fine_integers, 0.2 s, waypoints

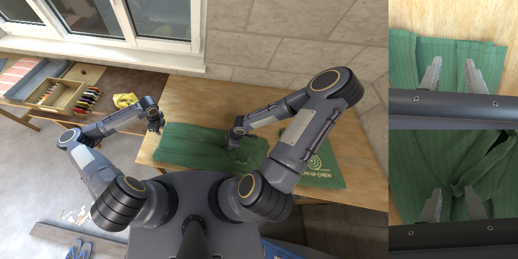R 353 -227 818, 0 0 -100, -97 23 0, 33. L 440 181 863, 0 0 -100, 97 -22 0, 33. Base. Head -2 61. Camera 39 -3 1584, 48 -2 -88, -4 -100 0
35313,-22722,81828,19451,-24641,31,3345,44043,18066,86298,-24567,-19547,21,3340,0,0,0,-423,10637

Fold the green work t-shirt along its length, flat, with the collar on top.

35210,-22715,79875,19445,-24655,50,3345,44051,18047,86300,-24565,-19547,21,3340,-11,-9,2,-440,10632
